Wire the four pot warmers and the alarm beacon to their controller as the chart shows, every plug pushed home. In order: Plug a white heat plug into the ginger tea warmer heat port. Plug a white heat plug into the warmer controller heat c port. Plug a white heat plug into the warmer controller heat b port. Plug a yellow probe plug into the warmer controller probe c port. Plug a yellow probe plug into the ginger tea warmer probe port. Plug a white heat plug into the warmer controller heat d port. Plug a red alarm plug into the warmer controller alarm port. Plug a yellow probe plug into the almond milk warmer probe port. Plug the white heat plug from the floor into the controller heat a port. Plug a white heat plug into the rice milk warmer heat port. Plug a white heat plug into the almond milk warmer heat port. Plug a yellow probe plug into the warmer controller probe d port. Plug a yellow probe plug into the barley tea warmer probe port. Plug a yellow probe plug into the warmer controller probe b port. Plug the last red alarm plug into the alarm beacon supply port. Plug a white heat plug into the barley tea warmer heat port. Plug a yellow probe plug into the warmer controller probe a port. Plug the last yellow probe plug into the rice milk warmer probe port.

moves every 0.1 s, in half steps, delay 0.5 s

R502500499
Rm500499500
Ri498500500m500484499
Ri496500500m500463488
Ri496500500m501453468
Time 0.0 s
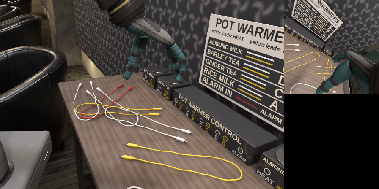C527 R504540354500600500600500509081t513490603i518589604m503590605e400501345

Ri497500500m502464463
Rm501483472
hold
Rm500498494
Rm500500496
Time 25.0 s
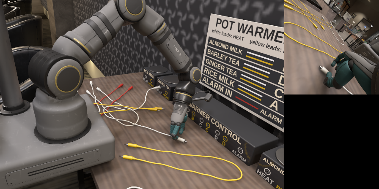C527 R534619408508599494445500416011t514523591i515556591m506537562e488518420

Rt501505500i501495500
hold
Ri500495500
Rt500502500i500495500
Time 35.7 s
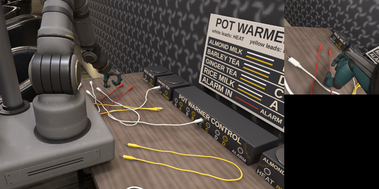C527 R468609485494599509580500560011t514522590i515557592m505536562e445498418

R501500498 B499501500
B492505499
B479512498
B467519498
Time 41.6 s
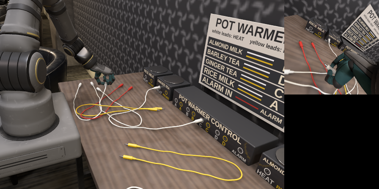C527 R467602473507599511600494492001t515529590i516547592m505538553e427497419

R617506428502552501500
R615512429502552501500
R614516431502550501500
R607524434502550501500
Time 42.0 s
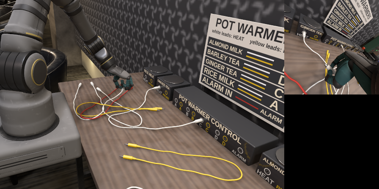C527 R488602461508599508590497457001t515529590i516547592m505538553e434499420

R595528442502548501500
R567530459502540501500
R538526476502528501500
R514518489503514499500
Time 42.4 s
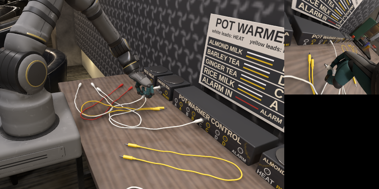C527 R510603448509599506570498429001t515529590i516547592m505538553e445505423

hold
hold
hold
hold
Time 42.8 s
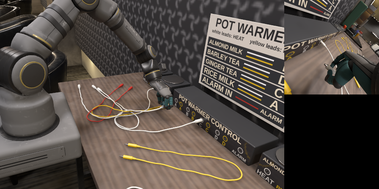C527 R526609438509600504546500411001t515529590i516547592m505538553e456514425

R512502503
R524508510
R537514516499502502500
R544516519
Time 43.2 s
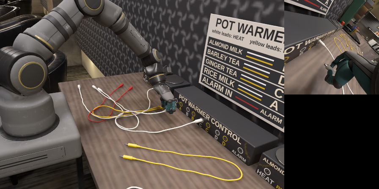C527 R526610438510599505544500410001t515529590i516547592m505538553e456514425

R549516522499504502500
R549514522499504502500
R545508517499504502500
R537504516
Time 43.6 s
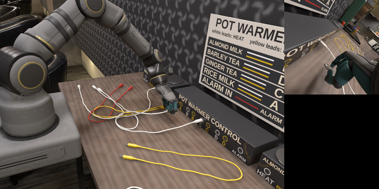C527 R531612440509599504543500410001t515529590i516547592m505538553e459518426

R526502510
R518500509
R512500503
R510498503
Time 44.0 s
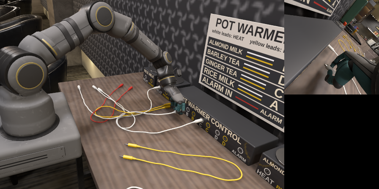C527 R539614443508600503541500409001t515529590i516547592m505538553e465528427

R505500503
R505498503
hold
R504500502
